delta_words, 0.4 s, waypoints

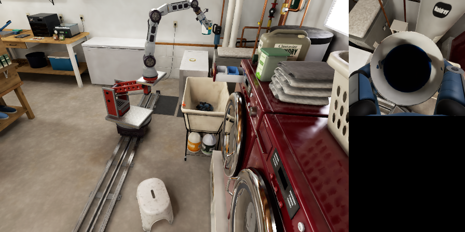R 329 422 2162, 59 80 13, 21 0 -98, 88, tips 19 -52 147, 18 53 147, -18 51 147, -18 -50 146. Base. Camera 1785, 1 58 82, 100 -1 0

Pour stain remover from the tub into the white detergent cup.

R left 1 up 2 tipaway 0 close 15t500533496i500447487m500448487r500552487 B532380478
